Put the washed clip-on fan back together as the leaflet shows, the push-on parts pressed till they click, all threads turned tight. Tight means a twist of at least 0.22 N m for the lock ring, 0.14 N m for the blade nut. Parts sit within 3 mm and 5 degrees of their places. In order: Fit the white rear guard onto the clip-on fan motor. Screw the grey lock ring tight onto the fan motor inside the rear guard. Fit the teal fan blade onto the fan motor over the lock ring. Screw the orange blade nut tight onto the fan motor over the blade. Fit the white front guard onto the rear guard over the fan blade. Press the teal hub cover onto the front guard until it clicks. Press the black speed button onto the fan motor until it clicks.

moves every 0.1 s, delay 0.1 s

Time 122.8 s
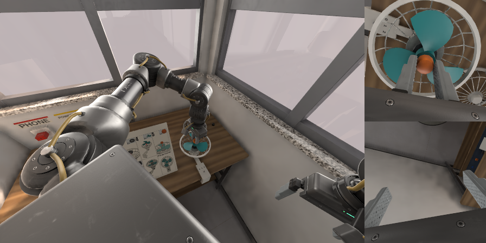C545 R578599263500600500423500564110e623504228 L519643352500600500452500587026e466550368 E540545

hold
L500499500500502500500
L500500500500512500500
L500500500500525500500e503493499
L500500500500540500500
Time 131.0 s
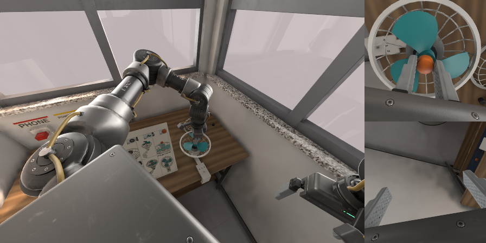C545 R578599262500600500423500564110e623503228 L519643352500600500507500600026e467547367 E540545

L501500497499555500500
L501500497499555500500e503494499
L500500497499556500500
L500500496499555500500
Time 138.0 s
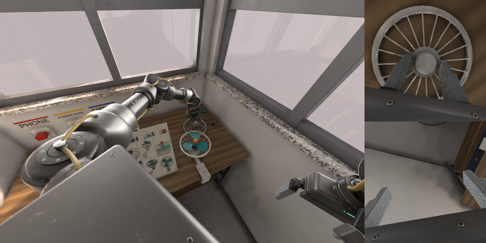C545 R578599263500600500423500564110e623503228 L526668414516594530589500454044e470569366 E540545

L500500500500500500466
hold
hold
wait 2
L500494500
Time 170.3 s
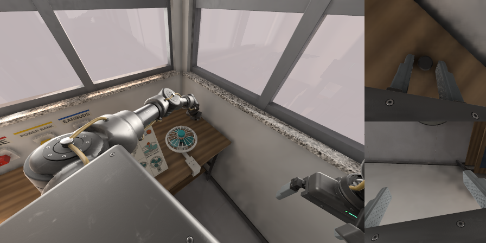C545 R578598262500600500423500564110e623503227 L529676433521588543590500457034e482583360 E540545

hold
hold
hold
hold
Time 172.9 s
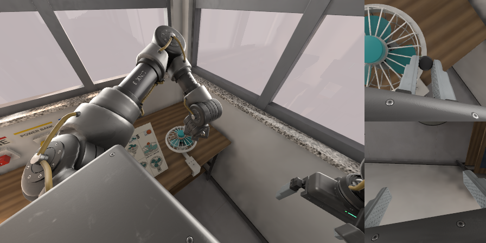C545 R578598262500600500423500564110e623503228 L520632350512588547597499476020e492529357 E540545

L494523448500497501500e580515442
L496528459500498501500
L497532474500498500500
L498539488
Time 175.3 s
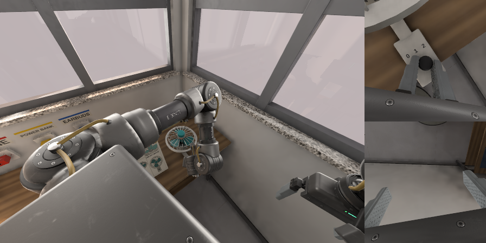C545 R578598262500600500423500564110e623503228 L518670332509588547598500482020e519564342 E540545

L500500500
L500501500
L500504500
L500506501
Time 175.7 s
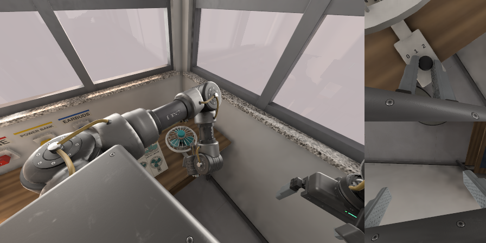C545 R578598262500600500423500564110e623503228 L518670332509588547598500482020e519564341 E540545

L500507501
L500506500
L500507500
L500508500
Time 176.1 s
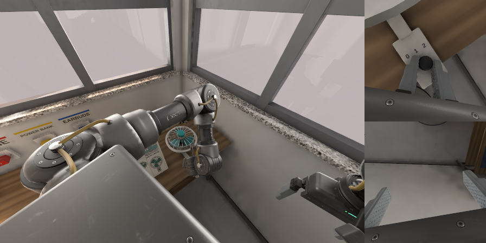C545 R578598262500600500423500564110e623503228 L518673332509588547598500482020e519567342 E540545

L500509500
L500512500e492513505
L500515500e487518508
L500517500e486518509
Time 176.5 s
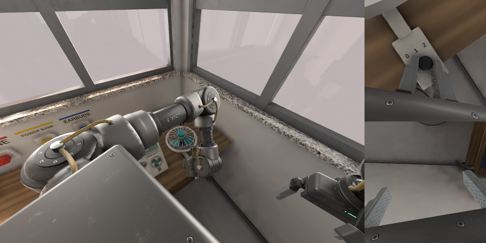C545 R578598263500600500423500564110e624503229 L518674333509587548598500481020e519569342 E540545

L500518500
L500517500
hold
hold
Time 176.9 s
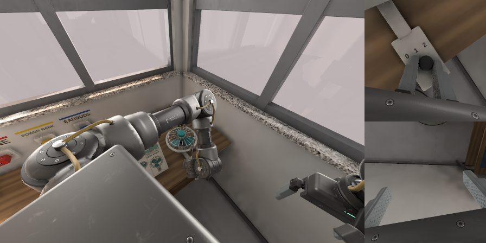C545 R579599263500600500423500564110e624503229 L518675333509587549598500481021e517573343 E540545

hold
L500509500
L500505500
L500501500
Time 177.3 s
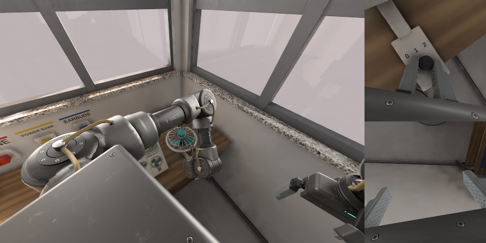C545 R579598263500600500423500564110e624503229 L518675333509587549598500481021e517572343 E540545

L500498500
L500497500
hold
hold
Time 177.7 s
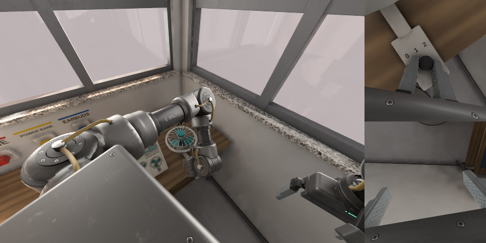C545 R578598262500600500423500564110e623503227 L518675332509588547598500482021e516571343 E540545

hold
L500497500500500500514
hold
hold
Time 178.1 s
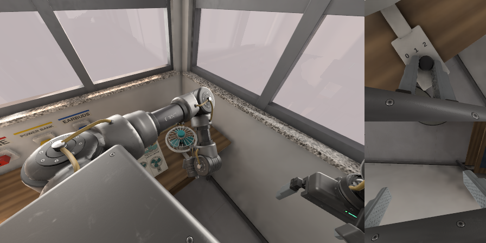C545 R578598262500600500423500564110e623503227 L518675332509588546598500482021e515571344 E540545

hold
hold
hold
hold
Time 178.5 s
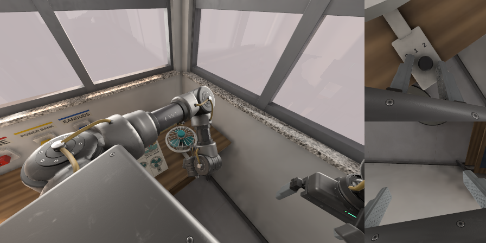C545 R578598262500600500423500564110e623503228 L518674332509588547598500482035e515570344 E540545

hold
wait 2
L499501500
hold
hold
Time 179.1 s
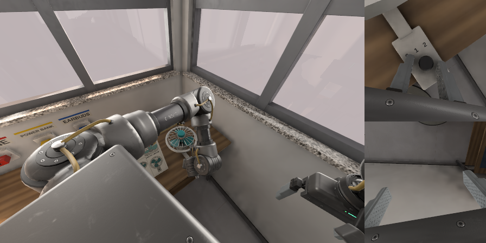C545 R578598262500600500423500564110e623503228 L518674332509588546598500482035e515571344 E540545

hold
L500493500
L500485500
L500476499
L500468497499500500540
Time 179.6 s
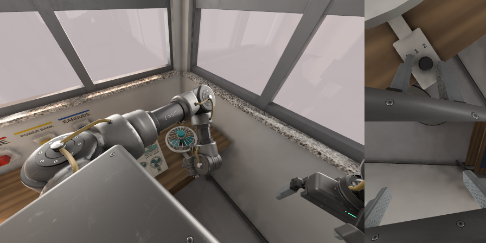C545 R578598262500600500423500564110e623503228 L518672332509588546598500482035e516568344 E540545

L499458493497500501540e503458502
Re500500500 L498452489495500501540e500447500
L497453485495500501540e505440493
L496460484495500502540e505448487
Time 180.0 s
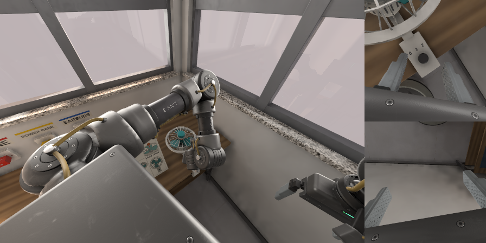C545 R578599263500600500423500564110e623504228 L517657330509590543598499481060e517553344 E540545

L498470487497500502535e503461490
L498482491498500501500e501478493
L499492496
hold
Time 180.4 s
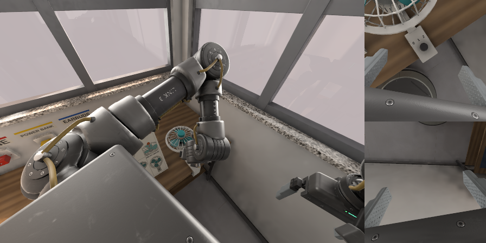C545 R578598263500600500423500564110e623503228 L516643325507592539598500481110e518536340 E540545

hold
hold
hold
hold
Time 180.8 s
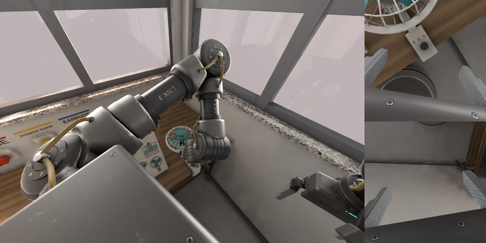C545 R578598262500600500423500564110e623503227 L516642324507592538598500481110e518535340 E540545

hold
L501500500
hold
hold
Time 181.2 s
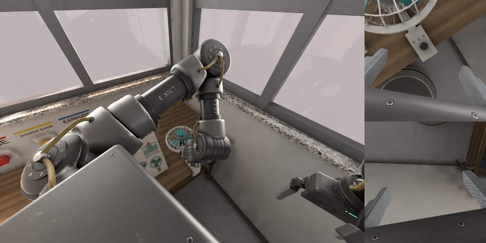C545 R578598262500600500423500564110e623503227 L516642324507592538598500481110e518535340 E540545

hold
hold
hold
hold
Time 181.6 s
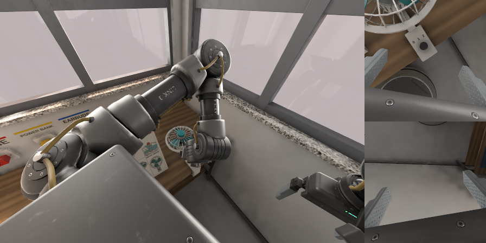C545 R578598262500600500423500564110e623503228 L516642324507592538598500481110e518535340 E540545

hold
hold
hold
hold
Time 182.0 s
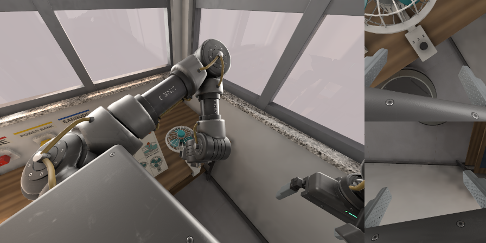C545 R578598262500600500423500564110e623503227 L516642324507592538598500481110e518535340 E540545

done
